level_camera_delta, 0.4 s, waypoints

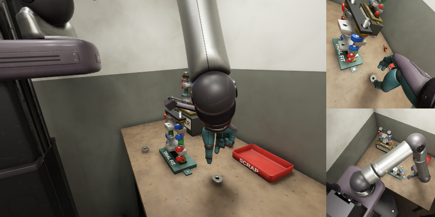R 126 266 372, -2 100 1, 50 0 86, 39, tips 15 21 124, 24 74 125, 6 75 125, -10 40 65, -21 39 59. Base. Camera 372, -2 30 95, 100 6 0

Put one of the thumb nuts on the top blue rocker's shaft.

R517562493499481498505t500496500i500501500m500501500r500500501l500500500 B500500500
